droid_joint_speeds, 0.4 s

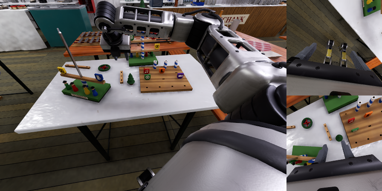R joints 97 43 -89 94 -118 95 88, 563 -269 214, 42 -34 -84, -64 -77 0, 45. L joints 135 32 -104 96 -51 98 -118, 386 120 354, 0 0 -100, 0 -100 0, 110. Torso joints 315. Base. Head -38 45. Camera 104 -49 451, 56 -43 -71, -61 -79 0

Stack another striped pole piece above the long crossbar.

[-0.08, 0.57, -0.18, 0.19, -0.28, -0.32, -0.08, 0.59, 0.00, 0.00, 0.00, 0.00, 0.00, 0.00, 0.00, 0.00, 0.001, 0.000, 0.000, 0.000, 0.00, 0.00]
